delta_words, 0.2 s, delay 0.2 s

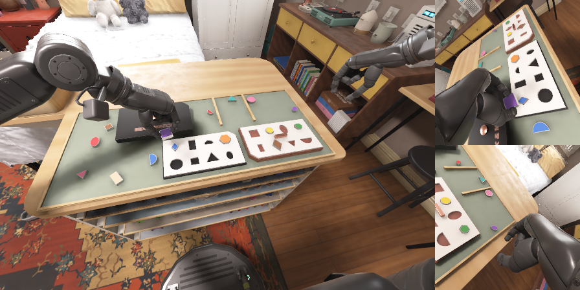R 372 273 404, 0 100 0, -61 1 79, 16, tips 15 25 124, 15 69 126, 6 43 74, -10 40 66, -21 39 60. L -127 328 287, 0 100 -1, -89 -1 -46, 13, tips 15 -28 125, 15 -67 126, 7 -45 63, -10 -42 57, -22 -41 51. Base. Camera 416, 3 80 60, 100 -3 0

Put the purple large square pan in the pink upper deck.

R right 0 open 1t500500500i500499500m500500500r500500500l500500500 L right 100 away 20 cw 13 close 13t500490498i502509498m500500500r500500500l500500500 B500500500
